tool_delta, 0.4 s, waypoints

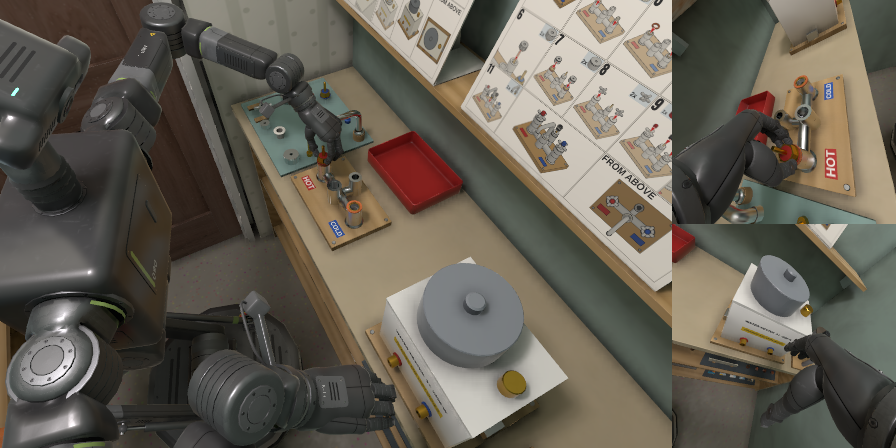R -4 597 113, 0 100 0, 99 0 17, 96, tips 15 -12 123, 21 106 124, 4 106 125, -13 107 122, -28 104 102. L -47 734 723, -1 100 0, -85 -1 53, 21, tips 16 -27 124, 24 -62 125, 7 -64 125, -10 -41 57, -22 -41 52. Base. Camera 834, -2 82 57, 100 2 0

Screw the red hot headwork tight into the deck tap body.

R500500500500500500500t500500500 L499500499500500583485t498478493i498511496m499514494r499498499l500500499 B500500500
